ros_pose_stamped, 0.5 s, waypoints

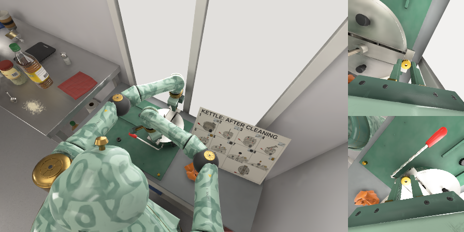R 417 151 119, 0 0 -100, 47 88 0, 24. L 642 150 120, 0 0 -100, 99 12 0, 24. Base. Camera 120 -118 966, 47 24 -85, 50 -87 2
right_pose: {position: {x: 0.4169, y: 0.1510, z: 0.1185}, orientation: {x: -0.244, y: -0.970, z: 0.001, w: 0.001}}
right_gripper: {position: 0.0235}
left_pose: {position: {x: 0.6417, y: 0.1499, z: 0.1200}, orientation: {x: 0.664, y: 0.748, z: -0.001, w: 0.001}}
left_gripper: {position: 0.0235}
base: {forward: 0.0000, left: 0.0000, turn_left: 0.000}

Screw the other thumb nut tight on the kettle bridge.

right_pose: {position: {x: 0.4165, y: 0.1520, z: 0.1197}, orientation: {x: -0.237, y: -0.972, z: -0.002, w: -0.002}}
right_gripper: {position: 0.0385}
left_pose: {position: {x: 0.6413, y: 0.1510, z: 0.1206}, orientation: {x: 0.655, y: 0.755, z: 0.002, w: 0.002}}
left_gripper: {position: 0.0385}
base: {forward: 0.0001, left: 0.0001, turn_left: 0.000}
